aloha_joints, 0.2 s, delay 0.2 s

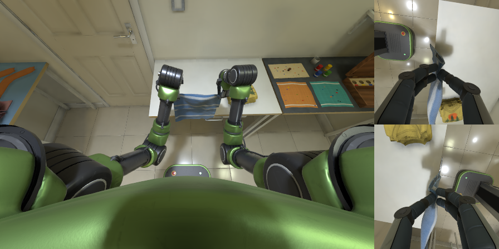R joints -3 14 130 9 -100 171, 526 -183 1039, 7 0 -100, -96 -28 -7, 0, tips 0 -10 146, 12 7 147, -12 5 147. L joints -25 17 125 -18 -100 -164, 521 58 1038, 7 0 -100, 100 2 7, 0, tips 0 11 145, 12 -5 146, -12 -7 146. Torso joints 619. Base. Head 0 66. Camera 93 -1 1602, 40 0 -91, 0 -100 0
[-0.437, 0.292, 2.174, -0.319, -1.738, -2.857, 0.00, 0.000, 0.011, 0.145, 0.012, -0.005, 0.146, -0.012, -0.007, 0.146, -0.050, 0.236, 2.264, 0.149, -1.740, 2.984, 0.00, 0.000, -0.010, 0.146, 0.012, 0.007, 0.147, -0.012, 0.005, 0.147, 0.619, 0.000, 0.000, 0.000, -0.001, 1.152]

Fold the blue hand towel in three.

[-0.394, 0.347, 2.035, -0.283, -1.666, -2.860, 0.00, 0.000, -0.016, 0.130, 0.012, 0.016, 0.135, -0.012, 0.014, 0.135, -0.049, 0.299, 2.118, 0.140, -1.670, 2.983, 0.00, 0.000, 0.019, 0.129, 0.012, -0.015, 0.135, -0.012, -0.017, 0.135, 0.619, 0.000, 0.000, 0.000, -0.001, 1.152]
